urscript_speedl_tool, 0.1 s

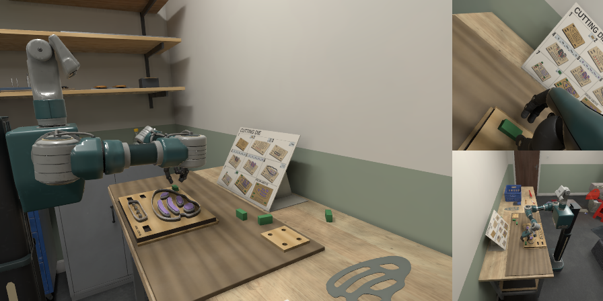R -231 337 1137, 1 100 -1, 87 0 50, 27, tips 15 26 124, 23 68 125, 6 67 125, -10 41 64, -22 40 57. Base. Camera 416, -1 19 98, 100 5 0

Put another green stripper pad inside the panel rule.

speedl(in_tool([-0.260, 0.066, -0.037, 0.00, 0.00, 0.00]), a=5)
rq_move(167)
set_thumb([0.000, 0.000, 0.000])
set_index([0.000, 0.000, 0.000])
set_middle([0.000, 0.000, 0.000])
set_ring([0.000, 0.000, 0.000])
set_little([-0.007, 0.001, 0.011])
set_base([0.000, 0.000, 0.00])
